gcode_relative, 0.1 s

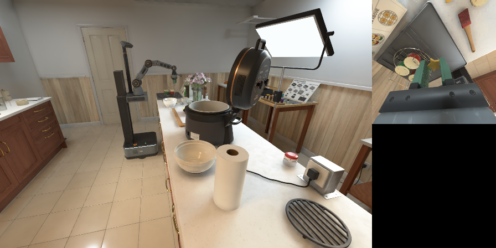R 571 -118 221, 0 0 -100, -48 -87 0, 26. Base. Camera 204 -2320 545, 21 89 -40, 97 -24 -1

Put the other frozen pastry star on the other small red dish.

G91 G1 X-2.1 Y22.9 Z4.8 A-0.2 B-0.3 C-3.1 S24.4
